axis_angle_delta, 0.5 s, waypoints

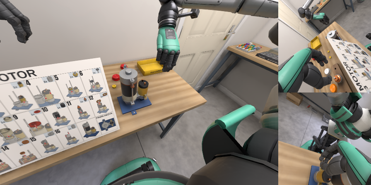R 397 -275 210, -1 1 -100, -95 30 1, 0, tips 15 40 123, 24 55 125, 6 53 124, -10 43 56, -22 42 51. L 495 163 327, 1 0 -100, -1 100 0, 36, tips 15 -21 124, 24 -73 125, 6 -72 125, -10 -40 66, -22 -39 59. Base. Camera 136 -33 423, 60 -30 -74, -39 -92 5

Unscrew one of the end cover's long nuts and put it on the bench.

right position: 0.2 -2.5 -13.9; rotation: -0.01 0.00 -1.00 32.9; thumb: 0.1 0.9 -0.3; index: -0.2 -0.6 -0.2; middle: 0.0 -0.4 -0.2; ring: 0.0 -0.1 0.0; little: 0.1 0.0 0.0
left position: 0.0 0.0 0.0; gripper: 3.7; thumb: 0.0 0.1 0.0; index: 0.0 0.0 0.0; middle: 0.0 0.0 0.0; ring: 0.0 0.0 0.0; little: 0.0 0.0 0.1
base: 0.0 0.0 0.0
